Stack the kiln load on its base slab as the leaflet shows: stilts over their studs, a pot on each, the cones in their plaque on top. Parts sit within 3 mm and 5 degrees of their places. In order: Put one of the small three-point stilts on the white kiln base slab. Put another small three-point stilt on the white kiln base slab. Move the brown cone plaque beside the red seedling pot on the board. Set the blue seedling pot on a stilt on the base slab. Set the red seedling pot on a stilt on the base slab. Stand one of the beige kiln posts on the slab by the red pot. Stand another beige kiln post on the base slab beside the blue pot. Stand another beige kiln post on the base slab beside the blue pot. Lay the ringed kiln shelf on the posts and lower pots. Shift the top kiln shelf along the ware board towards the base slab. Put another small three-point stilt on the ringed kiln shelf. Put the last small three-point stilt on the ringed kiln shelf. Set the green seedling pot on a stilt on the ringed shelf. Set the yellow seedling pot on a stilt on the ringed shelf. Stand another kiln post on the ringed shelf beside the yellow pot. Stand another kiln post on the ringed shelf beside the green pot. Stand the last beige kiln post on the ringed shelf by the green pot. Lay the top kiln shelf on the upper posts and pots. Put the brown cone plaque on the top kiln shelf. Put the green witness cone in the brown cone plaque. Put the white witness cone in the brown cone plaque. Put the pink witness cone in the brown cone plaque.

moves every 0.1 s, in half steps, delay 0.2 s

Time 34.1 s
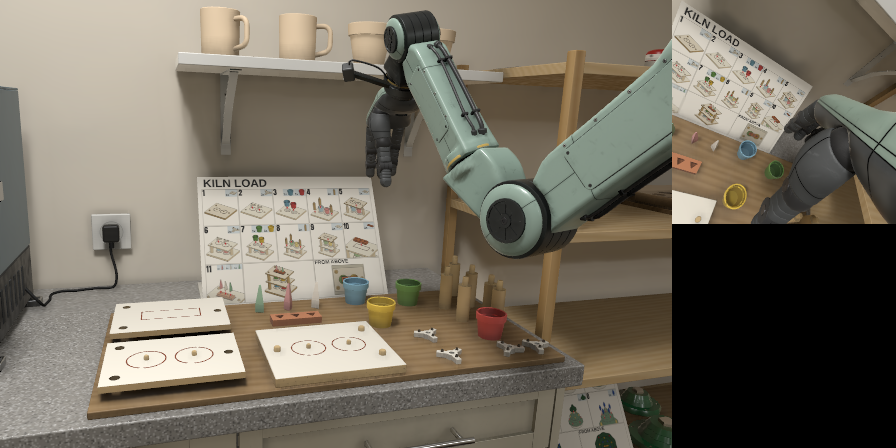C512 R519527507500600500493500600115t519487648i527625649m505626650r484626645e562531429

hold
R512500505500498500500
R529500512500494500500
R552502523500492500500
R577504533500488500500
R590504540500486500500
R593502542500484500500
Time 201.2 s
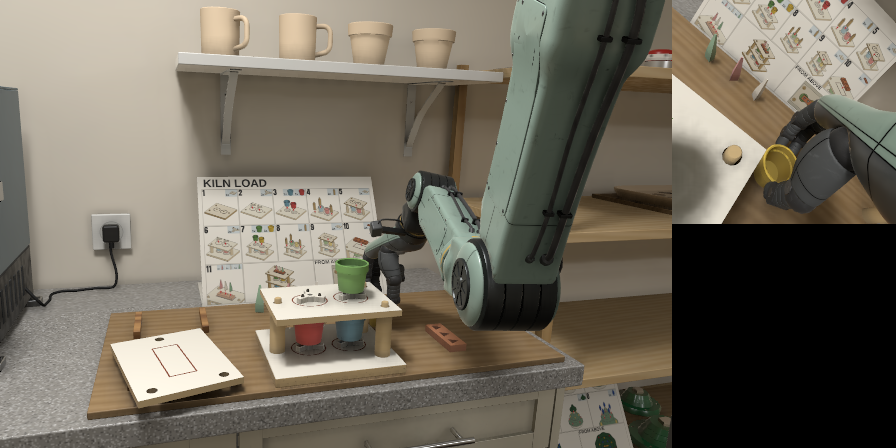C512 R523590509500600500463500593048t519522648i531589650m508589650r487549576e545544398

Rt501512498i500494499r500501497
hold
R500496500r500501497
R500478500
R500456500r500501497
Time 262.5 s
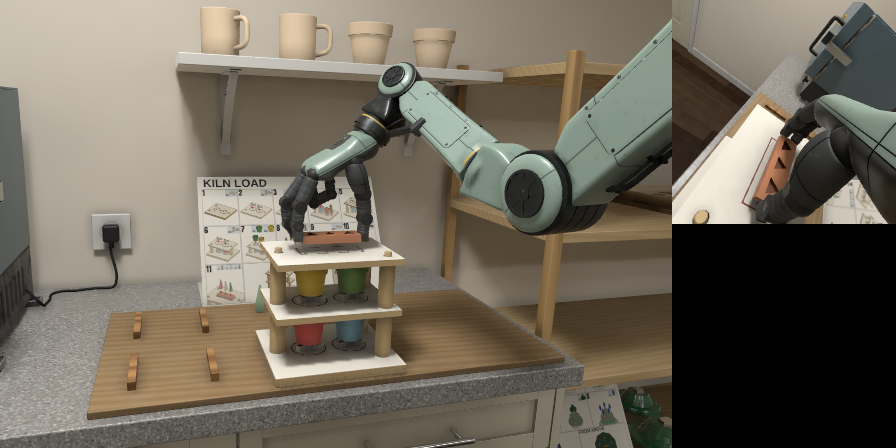C512 R497548473499600499404499472093t519500649i530613650m508613650r486551567e564521416

hold
hold
R499504498
R499510498
R500510500
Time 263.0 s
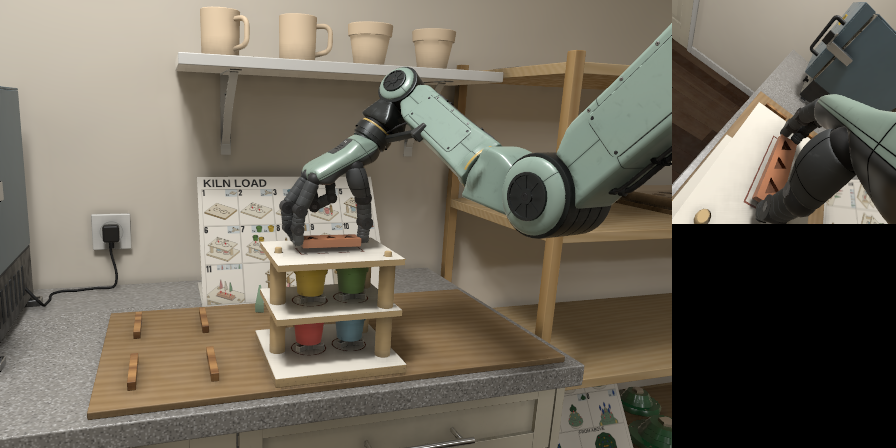C512 R497549473499600500404499472093t519500649i530613650m508613650r486551567e564522416

R502508499
hold
R500502500
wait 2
Rt500509501i500495501m500495500
Rt500503500i500498500m500498500
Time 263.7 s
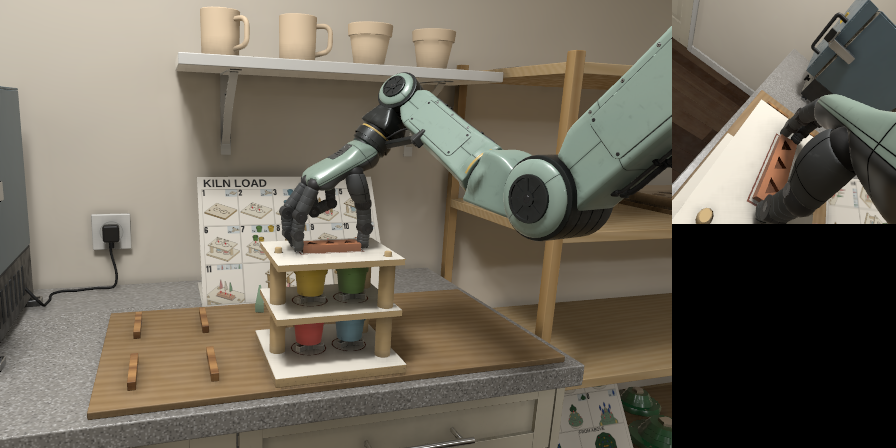C512 R497551473499600500404499472096t519499649i530614650m508614650r486551567e564522415

Rt500499500i500501500m500501500
hold
Ri500501500m500501500
Rt500499500i500501500m500501500
R500500500499498498500t500497500i500503500m500503500
Rt500493500i500506500m500507500r500499503
R499500498500500500500t500492499i500504501m500509500r500497507
Rr500498509
Ri500503500r500498507
Ri500503499r500500505
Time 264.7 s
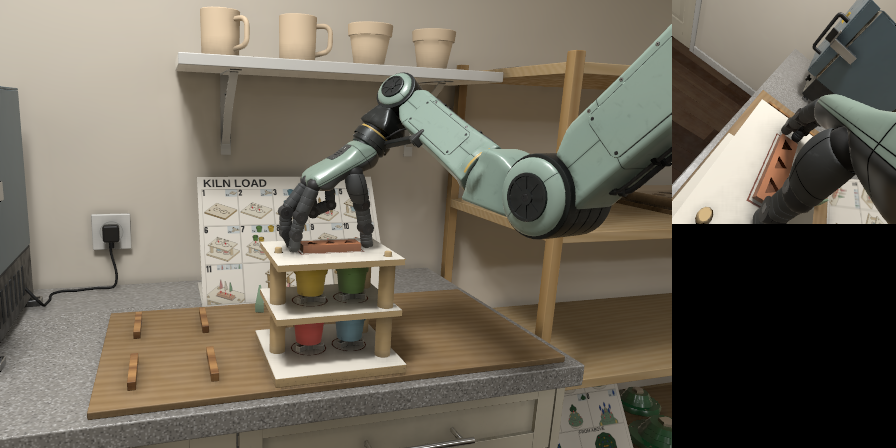C512 R497551472499600499404499471112t519491648i531621651m508622650r486549572e564522415

Rr500500503
hold
Rr500500501
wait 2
R496482497500502500500
R492466493500508500500
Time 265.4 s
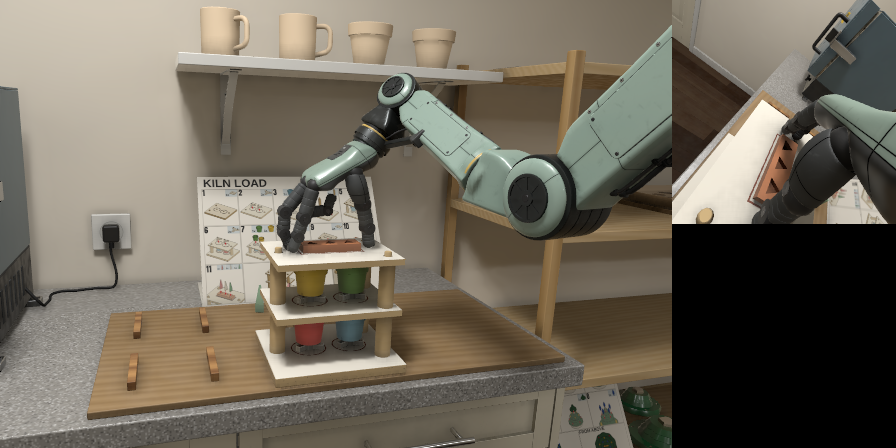C512 R497551472499600499404499471114t519489648i531621651m508624650r486548579e564522415

R478466480500520500500
R462476465500530500500
R446486451499542498500
R435494443500552500500
R431500439502556499500
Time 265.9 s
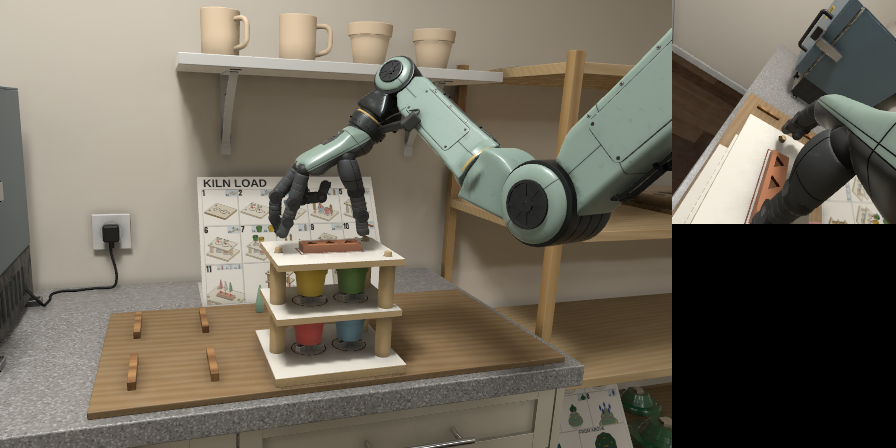C512 R491544467499600499401499490114t519489648i531621651m508624650r486548579e561525409

R432500436502558499500
R433498438500556500500
R438498444500552500500
R451498457502538499500
R469500471502524499500
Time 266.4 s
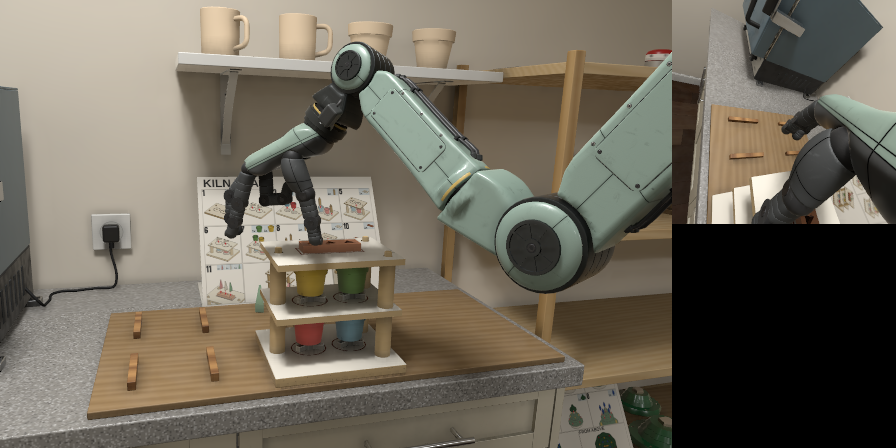C512 R472543450500600499409500542114t519489648i530621651m508624650r486548579e554532392

R487500487501512502500
R496500497501504502500
hold
hold
B503500498
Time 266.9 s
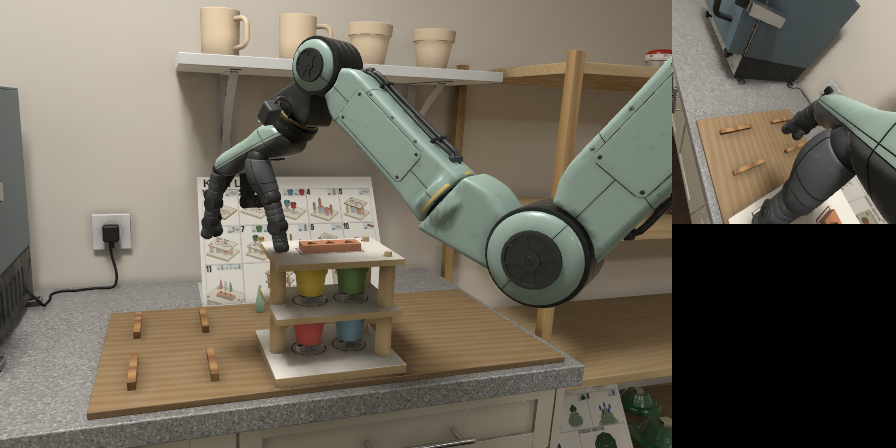C512 R466543445500600500418500557114t519489648i530621650m508624650r486548579e552532388

B512500490
B525500480
R496504504 B537499471
B546498463
R494506505 B551498460
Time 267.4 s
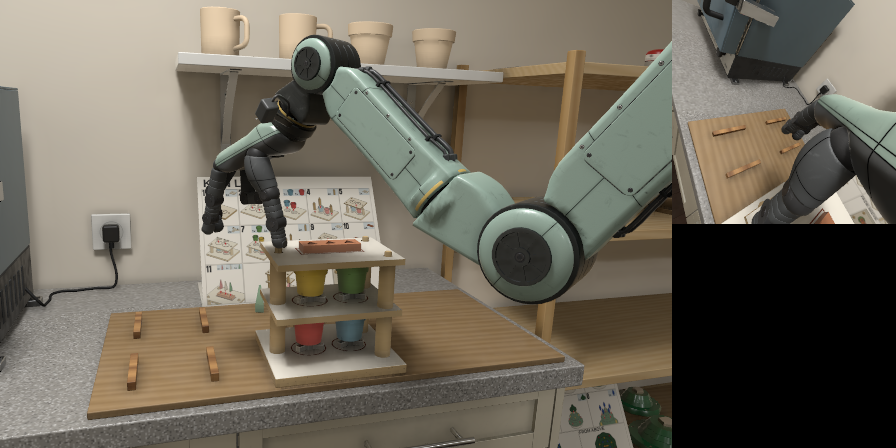C512 R464542452499600500420499560114t519489648i531621650m508624650r486548579e545532394

B552498461
B549498462
B543499466
B535499473
B523499481
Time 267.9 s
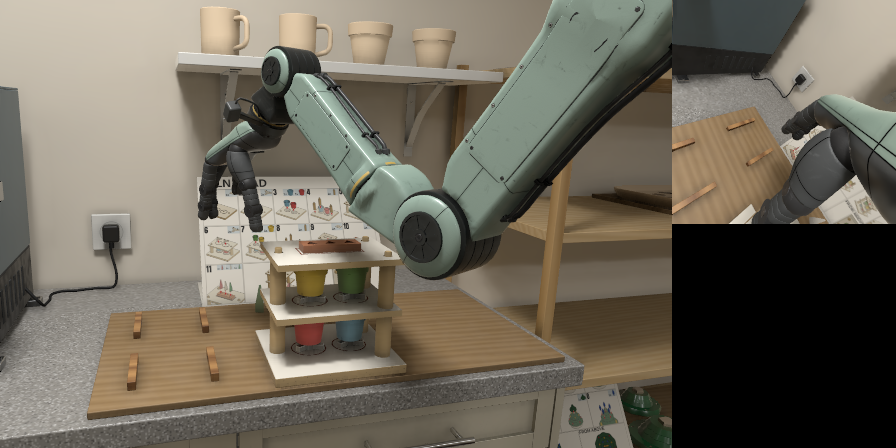C512 R454544484500600500430500572114t519489648i531621650m508624650r486548579e526532413

R502498495 B510500492
B502500493
B499500481
R504496500 B499500466
R501502506 B500500455
